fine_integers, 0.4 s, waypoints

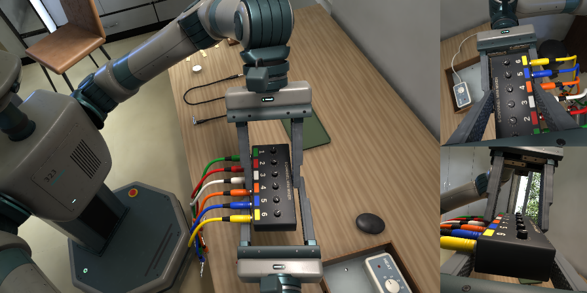R 697 38 1078, -35 94 1, 94 35 3, 88. L 697 29 1117, 20 -48 -85, -94 -35 -2, 70. Camera 777 -232 1601, -33 50 -80, 91 38 -14
69668,3802,107841,-9231,-13669,-9683,8766,69707,2873,111702,22693,-15922,6569,6984

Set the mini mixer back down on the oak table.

70265,1919,107743,-9381,-13685,-9638,8796,69740,2978,111927,22803,-15864,6476,5994
